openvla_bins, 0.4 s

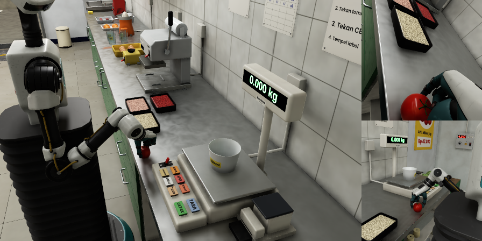R -162 133 1354, 2 84 54, 36 -51 78, 35, tips 15 12 124, 15 79 125, 7 44 67, -9 40 60, -21 39 54. Camera 819, 0 -87 -49

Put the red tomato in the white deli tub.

130 111 117 128 129 129 52 128 128 128 128 128 128 128 128 126 127 129 127 127 129 126
